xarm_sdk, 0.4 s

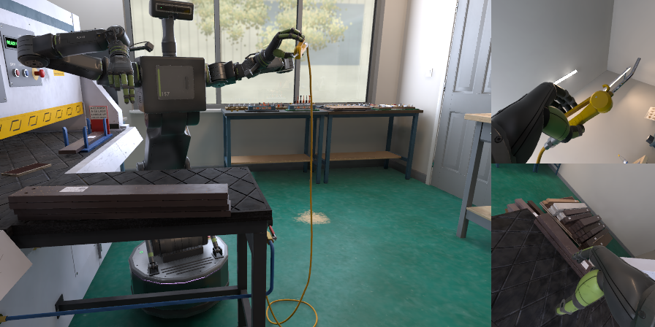R 390 -234 294, -1 0 -100, 100 -9 -1, 96, tips 15 -8 124, 24 102 125, 7 102 125, -10 41 66, -21 39 59. L 526 344 469, 73 68 -9, -34 24 -91, 33, tips 15 -19 125, 21 -68 126, 4 -68 124, -13 -68 122, -27 -64 109. Base. Camera 1534 -370 359, -87 43 -26, 44 90 0
right.set_servo_cartesian([390.1, -233.6, 293.9, -179.4, -0.2, 84.6])
right.set_gripper_position(846)
right.move_thumb(14.8, -8.4, 123.9)
right.move_index(23.9, 102.3, 125.4)
right.move_middle(6.7, 102.0, 125.1)
right.move_ring(-9.9, 40.7, 66.3)
right.move_little(-21.5, 39.4, 59.4)
left.set_servo_cartesian([526.2, 343.6, 469.4, -95.7, 24.1, -49.4])
left.set_gripper_position(295)
left.move_thumb(14.9, -19.4, 125.0)
left.move_index(20.6, -67.6, 126.0)
left.move_middle(3.7, -67.8, 124.4)
left.move_ring(-13.0, -67.6, 122.1)
left.move_little(-27.2, -63.8, 109.4)
base.move(0.0, 0.0, 0.0)

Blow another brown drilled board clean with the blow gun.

right.set_servo_cartesian([447.6, -246.2, 258.2, -179.3, -0.1, 81.1])
right.set_gripper_position(841)
right.move_thumb(14.8, -8.3, 123.9)
right.move_index(23.9, 102.3, 125.5)
right.move_middle(6.7, 102.2, 125.1)
right.move_ring(-9.9, 40.7, 65.9)
right.move_little(-21.2, 39.4, 59.1)
left.set_servo_cartesian([526.8, 343.5, 469.5, -95.7, 24.2, -49.4])
left.set_gripper_position(162)
left.move_thumb(13.8, -31.5, 123.0)
left.move_index(20.3, -61.5, 124.4)
left.move_middle(4.1, -65.5, 124.0)
left.move_ring(-13.0, -66.7, 122.0)
left.move_little(-27.2, -64.3, 109.4)
base.move(0.0, 0.1, 0.0)
